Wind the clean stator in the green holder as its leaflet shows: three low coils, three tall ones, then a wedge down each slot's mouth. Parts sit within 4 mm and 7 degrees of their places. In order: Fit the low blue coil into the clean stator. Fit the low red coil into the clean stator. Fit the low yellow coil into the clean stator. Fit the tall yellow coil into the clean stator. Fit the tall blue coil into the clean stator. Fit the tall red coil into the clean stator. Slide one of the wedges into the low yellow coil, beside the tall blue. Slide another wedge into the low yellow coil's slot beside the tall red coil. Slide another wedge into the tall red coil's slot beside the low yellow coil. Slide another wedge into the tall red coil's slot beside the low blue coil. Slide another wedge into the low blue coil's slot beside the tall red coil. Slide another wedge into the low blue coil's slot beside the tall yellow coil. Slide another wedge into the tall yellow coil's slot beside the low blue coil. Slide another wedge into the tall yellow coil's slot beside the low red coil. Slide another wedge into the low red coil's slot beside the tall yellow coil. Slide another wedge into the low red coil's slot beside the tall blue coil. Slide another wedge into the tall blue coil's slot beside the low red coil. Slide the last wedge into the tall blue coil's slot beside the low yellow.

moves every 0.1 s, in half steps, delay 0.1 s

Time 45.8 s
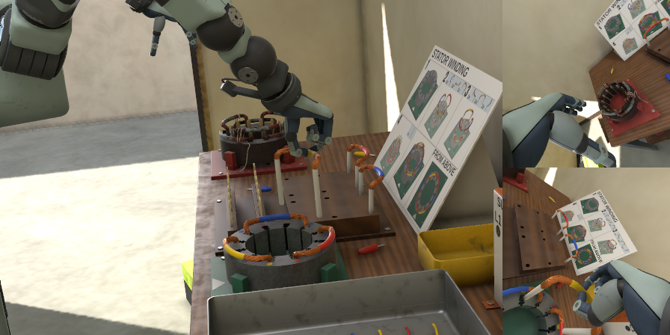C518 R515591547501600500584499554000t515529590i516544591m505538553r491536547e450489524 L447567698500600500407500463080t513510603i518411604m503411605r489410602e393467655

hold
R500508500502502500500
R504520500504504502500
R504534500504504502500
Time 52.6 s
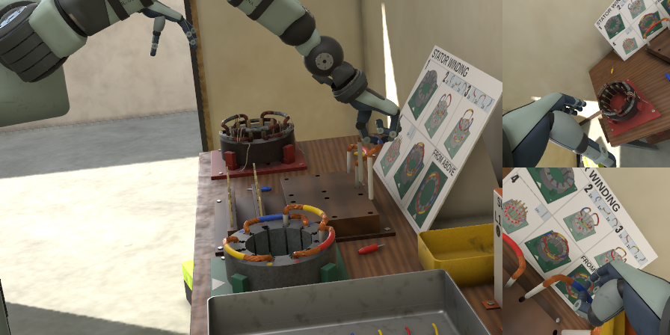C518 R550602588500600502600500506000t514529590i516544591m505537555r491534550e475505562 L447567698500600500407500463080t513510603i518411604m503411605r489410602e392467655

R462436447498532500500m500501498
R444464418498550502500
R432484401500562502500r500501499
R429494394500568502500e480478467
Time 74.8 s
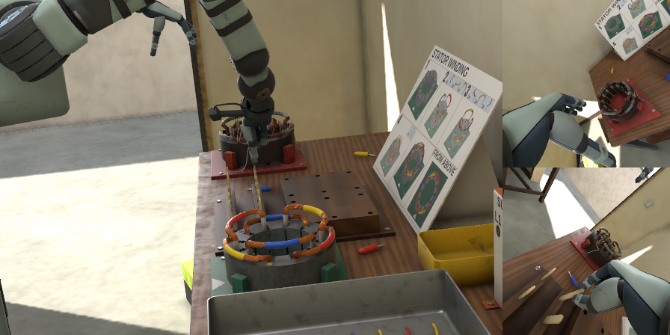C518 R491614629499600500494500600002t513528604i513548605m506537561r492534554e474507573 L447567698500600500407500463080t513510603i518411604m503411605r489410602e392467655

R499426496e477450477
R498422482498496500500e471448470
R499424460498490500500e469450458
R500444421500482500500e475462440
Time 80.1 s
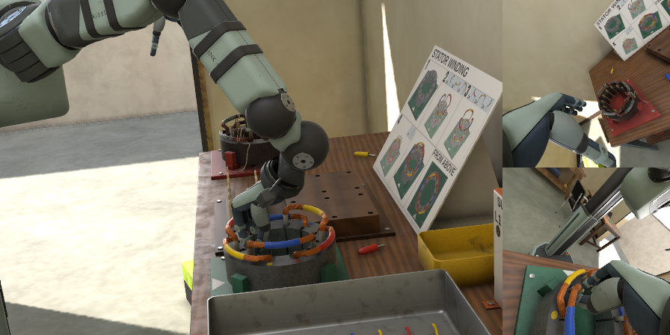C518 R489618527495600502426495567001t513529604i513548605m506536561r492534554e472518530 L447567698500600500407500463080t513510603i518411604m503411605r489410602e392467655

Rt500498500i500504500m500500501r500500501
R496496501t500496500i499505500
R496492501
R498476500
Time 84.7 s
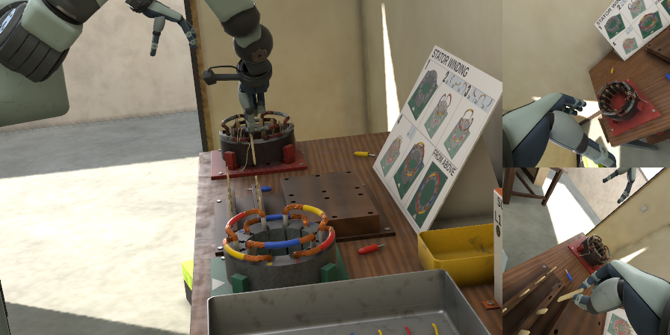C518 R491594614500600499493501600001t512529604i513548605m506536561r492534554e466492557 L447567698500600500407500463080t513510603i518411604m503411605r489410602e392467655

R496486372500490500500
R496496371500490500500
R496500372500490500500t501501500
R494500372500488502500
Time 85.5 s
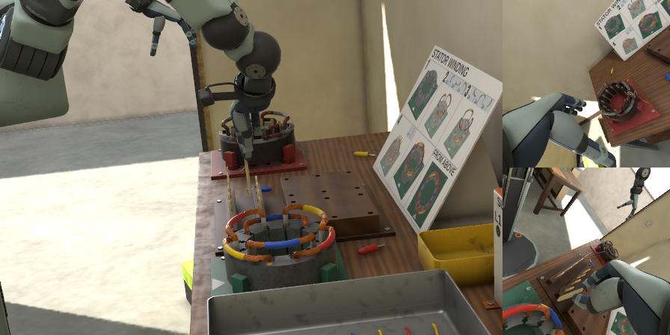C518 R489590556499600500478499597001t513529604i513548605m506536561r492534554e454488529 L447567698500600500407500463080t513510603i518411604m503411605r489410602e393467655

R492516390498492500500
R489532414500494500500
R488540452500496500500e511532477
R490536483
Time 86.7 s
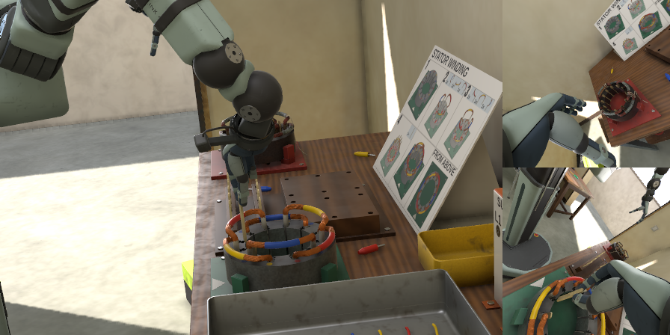C518 R486600533499600500472500596001t513528604i513548605m506536561r492534554e455497520 L447567698500600500407500463080t513510603i518411604m503411605r489410602e393467655

hold
hold
R494504499t501501500
R490510497
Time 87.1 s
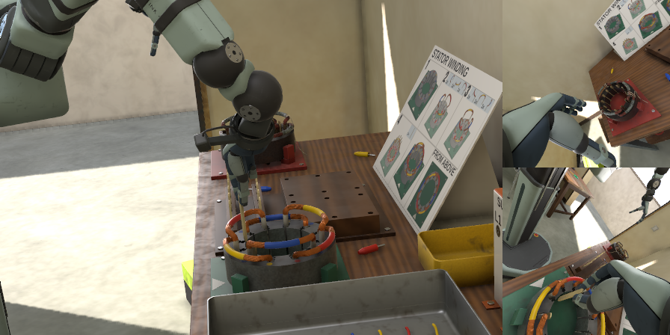C518 R486600533499600500472500596001t512529605i513548605m506536561r492534554e455497520 L447567698500600500407500463080t513510603i518411604m503411605r489410602e393467655

R492508497
R494504497t500502499
R496506500
R498506502
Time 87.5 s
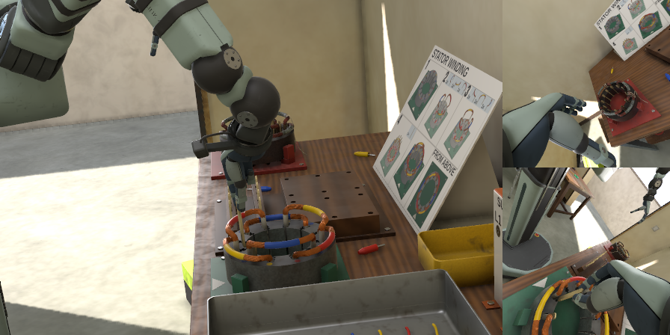C518 R485602533499600500472500596001t513529605i513548605m506536561r492534554e455498520 L447567698500600500407500463080t513510603i518411604m503411605r489410602e393467655

R498506504
R498508504
R498508502
R498508500
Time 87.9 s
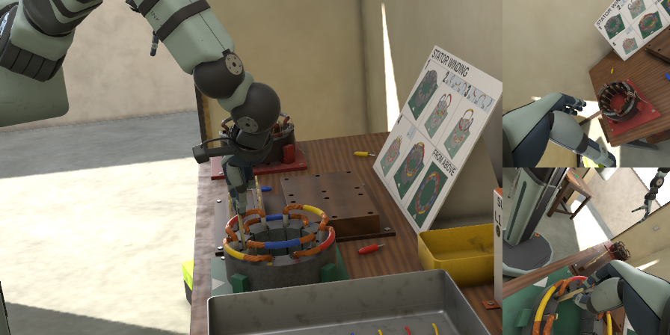C518 R485604533499600500472500596001t513529604i513548605m506536561r492534554e456499520 L447567698500600500407500463080t513510603i518411604m503411605r489410602e393467655

hold
hold
hold
R498504502
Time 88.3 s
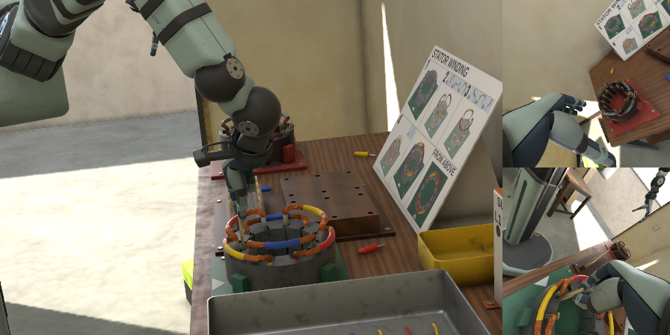C518 R485605533499600500472500596000t513529604i513548605m506536561r492534554e457500520 L447567698500600500407500463080t513510603i518411604m503411605r489410602e393467655

R498514504498500500500
R498526504
R498536504498500500500
R498540502
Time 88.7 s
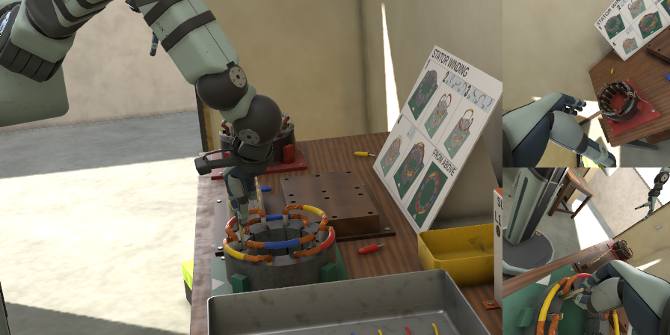C518 R485609533499600499472501596000t513529604i513548605m506536561r492534554e459502520 L447567698500600500407500463080t513510603i518411604m503411605r489410602e393467655

R498538500
R496528500
R496516501
R498508502
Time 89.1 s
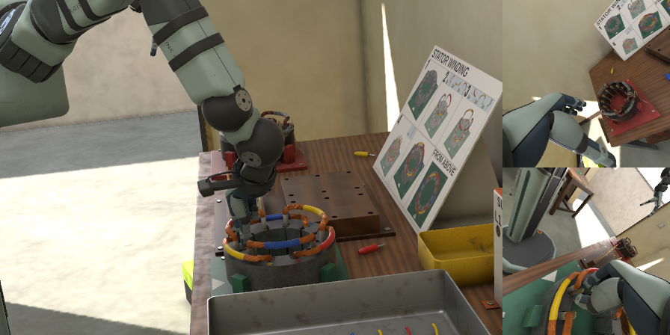C518 R485617533499600499472501596001t513529604i513548605m506536561r492534554e462508519 L447567698500600500407500463080t513510603i518411604m503411605r489410602e393467655

hold
R498498502
hold
hold
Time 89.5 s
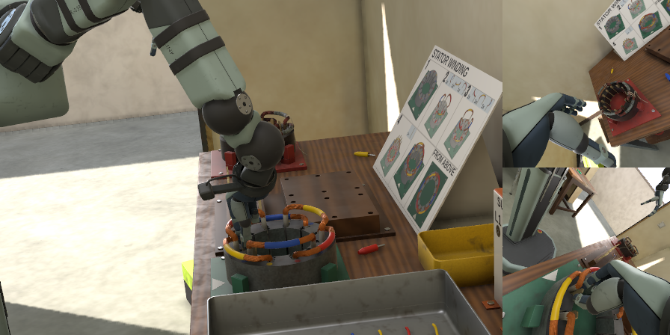C518 R485618533499600499472501596001t513529604i513548605m506536561r492534554e462509519 L447567698500600500407500463080t513510603i518411604m503411605r489410602e393467655

hold
R498496502t500501500i500499500
Rt500499500i500499500
R496496501i500501500
R496492501t500499500
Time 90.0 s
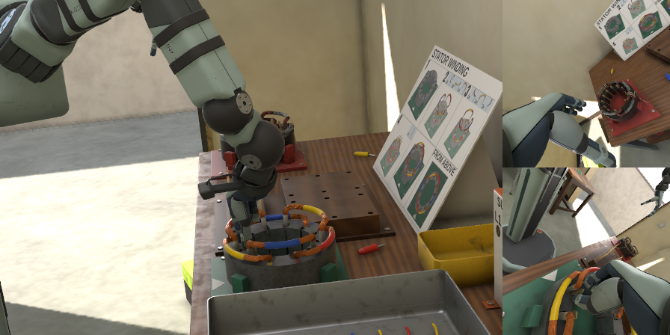C518 R485618533499600499472501596002t513528604i513548606m506536561r492534554e462509519 L447567698500600500407500463080t513510603i518411604m503411605r489410602e393467655

R498476500t500499500i500502500
R498458504t500499500i500502500
R498440520500502500500t500497500i499505500
R501434542500504500500t500498500m500500501r500500501
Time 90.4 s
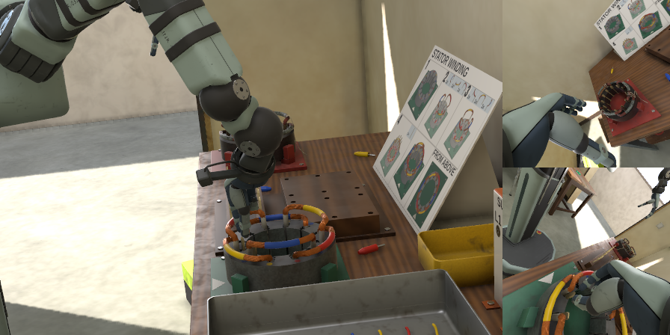C518 R485612534499600499472501596004t512527604i513550605m506536561r492534554e460505520 L447567698500600500407500463080t513510603i518411604m503411605r489410602e393467655

R504452579500508500500e487460523
R506474614500510500500e500474528
R508488630500510500500e516486536
R508496632500510500500e523496541
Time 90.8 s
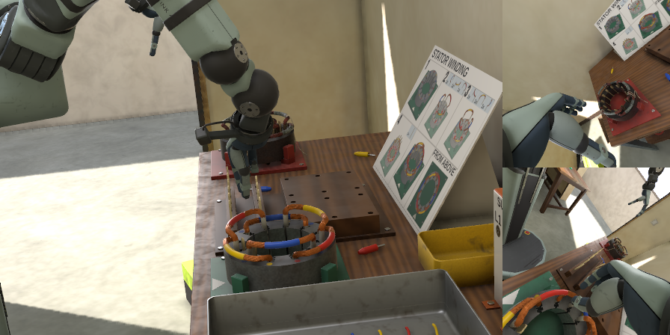C518 R487603553499600499478501598008t512525604i513554605m506536562r492534555e458496525 L447567698500600500407500463080t513510603i518411604m503411605r489410602e393467655

R507498634500512500500e527502546
R506498630500512500500
R506498630502512498500
R506502630502512498500
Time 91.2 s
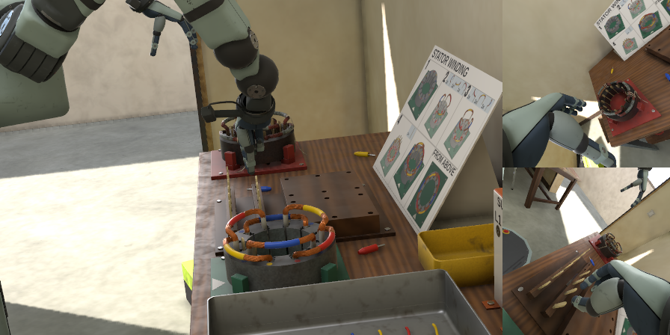C518 R490603582499600498487502599008t512525604i513554605m506536562r492534555e464496536 L447567698500600500407500463080t513510603i518411604m503411605r489410602e393467655

R505516618502510498500
R506532597502508500500
R504548565
R500558534500502498500
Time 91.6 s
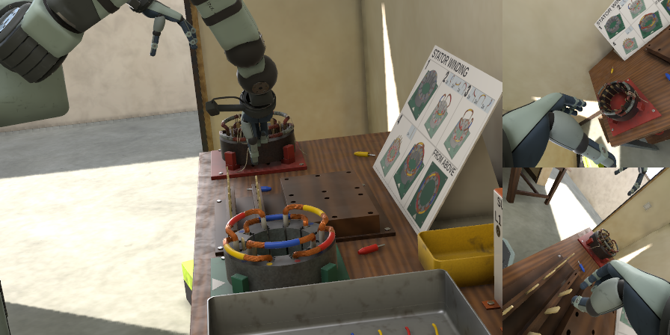C518 R491606604499600499493501600008t512525604i513554605m506536562r492534555e471500550 L447567698500600500407500463080t513510603i518411604m503411605r489410602e392467655

R499550510500502498500
R498538500
R498522500
R498510500
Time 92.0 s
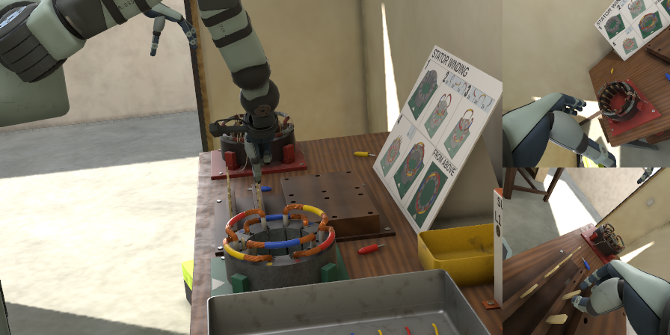C518 R492618609499600499494501600008t512525604i513554605m506536562r492534555e476509556 L447567698500600500407500463080t513510603i518411604m503411605r489410602e392467655

hold
hold
hold
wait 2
Rt500504500i500496500
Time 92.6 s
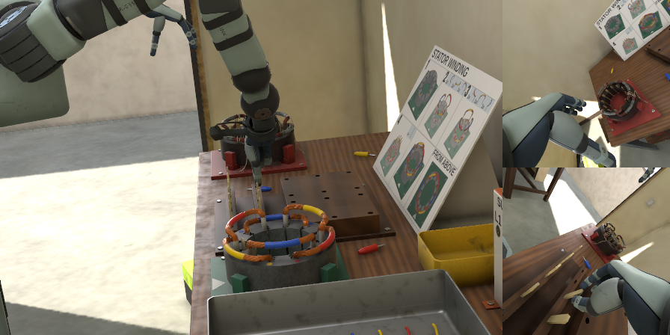C518 R492619609499600499494501600008t512525604i513554605m506536562r492534555e477510556 L447567698500600500407500463080t513510603i518411604m503411605r489410602e392467655

Rt500505500i500495500
Rt500505500i501495500
Rt500504500i501494500
hold
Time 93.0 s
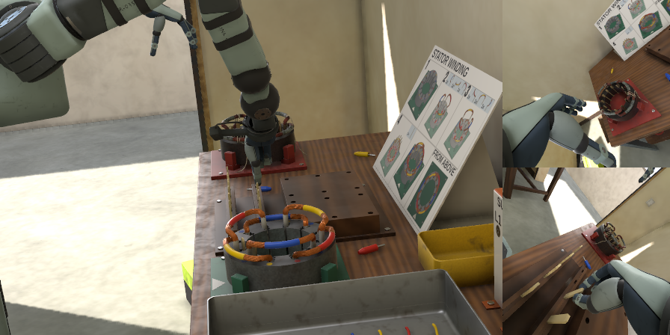C518 R492619609499600499494501600002t512529604i513550606m506536562r492534555e477510556 L447567698500600500407500463080t513510603i518411604m503411605r489410602e392467655

Rt500501499i500498499
R498492500m500500499r500500499
R498478500i500500499
R498464500
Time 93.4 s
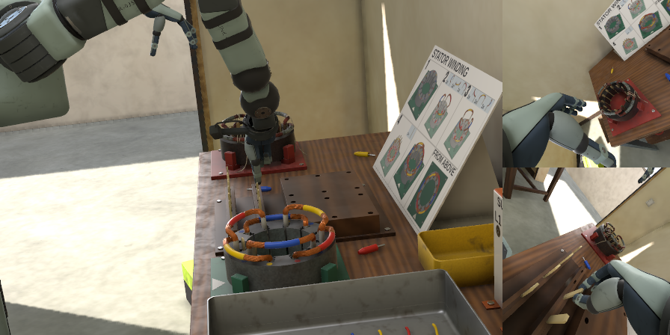C518 R492618609499600499494501600001t512529604i513548605m506536562r492534555e476510556 L447567698500600500407500463080t513510603i518411604m503411605r489410602e392467655

R496454500
R496446500
R498434500
R499424492
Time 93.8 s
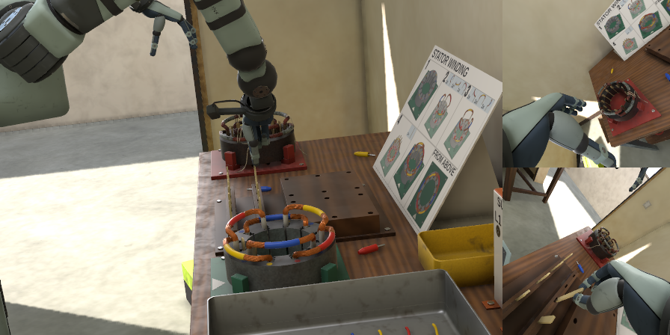C518 R492609609499600499494501600001t512529604i513549605m506536561r492534554e473502554 L447567698500600500407500463080t513510603i518411604m503411605r489410602e392467655

R497420475500504500500
R495434445500508500500e457458440
R494456404500512500500t501501500e454470420
R495478380500514500500
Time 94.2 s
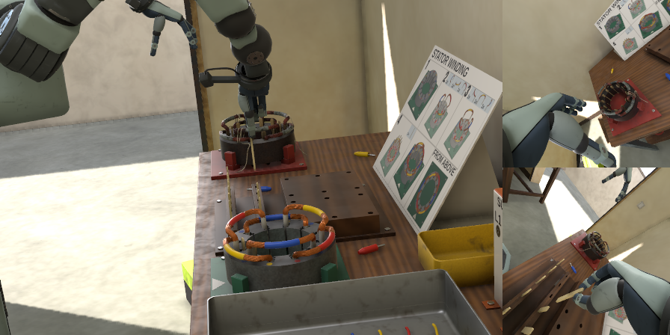C518 R491592600499600499499501600001t512529604i513549605m506536561r492534554e464491545 L447567698500600500407500463080t513510603i518411604m503411605r489410602e392467655

R494492374500514500500
R494498370500516500500t500501500
R492500372500516500500
R492500374500516500500e462492467
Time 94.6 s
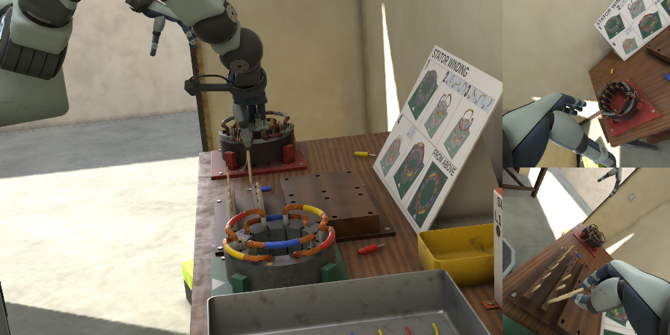C518 R490590575499600500509500600001t513529604i513549605m506536561r492534554e452488527 L447567698500600500407500463080t513510603i518411604m503411605r489410602e393467655

R492500372500516500500e482486500
R492508386500514500500e503496510
R489526410498512500500e522514505
R487536442498508500500e532524504
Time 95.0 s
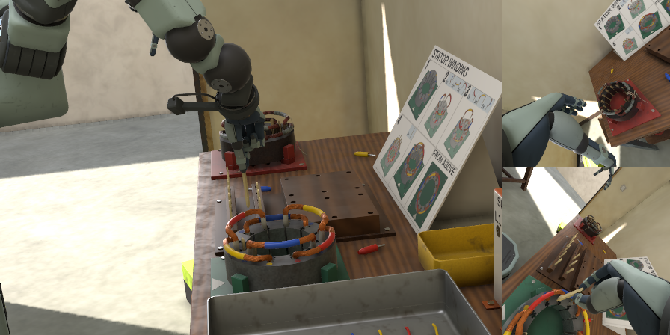C518 R488592546500600501521499598001t513529604i513549605m506536561r492534554e447487524 L447567698500600500407500463080t513510603i518411604m503411605r489410602e393467655

R487538474e530526502
R489530495e520522499
R494516503e512512498
R496504503e506506499
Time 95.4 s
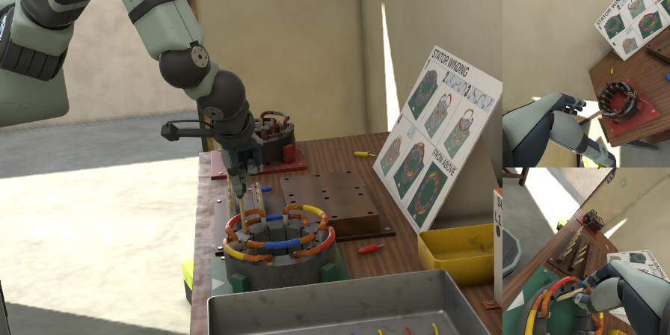C518 R486599540500600501524499597001t513529604i513549605m506536561r492534554e453491524 L448567698500600500407500463080t513510603i518411604m503411605r489410602e393467655

hold
hold
R498498502
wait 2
R496502501500494500500
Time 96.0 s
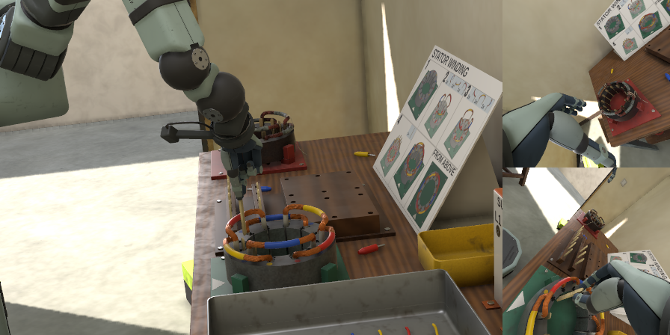C518 R486600540500600501524499597001t513529604i513549605m506536561r492534554e453492524 L447567698500600500407500463080t513510603i518411604m503411605r489410602e393467655

R494506501500490500500
R492506501500490500500t499501500
R494506501500490500500
R496504501500492500500
